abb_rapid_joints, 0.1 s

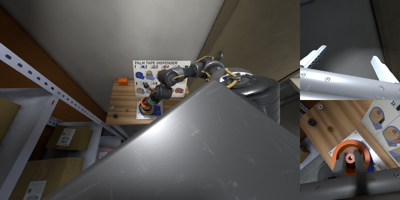R joints 45 51 -74 134 -64 -54 -60, 396 -219 138, 44 23 -87, 47 -88 0, 21. L joints 148 -10 -73 51 -39 8 93, 425 -268 1018, 45 -89 -2, -72 -35 -60, 110. Torso joints 920. Base. Head -36 60. Camera 104 -40 749, 41 -29 -87, -59 -81 0
T_ROB_R: MoveAbsJ [44.6,50.8,-74.0,134.1,-63.8,-54.3,-59.8], vmax, fine, tool0;
T_ROB_R: g_MoveTo 20.7;
T_ROB_L: MoveAbsJ [148.1,-10.0,-72.7,51.2,-38.9,7.8,93.3], vmax, fine, tool0;
T_ROB_L: g_MoveTo 110.0;
Set_torso [919.9];
Set_base [0.0,0.0,0.0];
Set_head [-35.9,59.9];

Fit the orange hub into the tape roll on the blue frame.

T_ROB_R: MoveAbsJ [42.4,51.2,-73.1,133.0,-60.7,-54.8,-63.9], vmax, fine, tool0;
T_ROB_R: g_MoveTo 0.0;
T_ROB_L: MoveAbsJ [148.1,-10.1,-72.7,51.2,-39.0,7.8,93.3], vmax, fine, tool0;
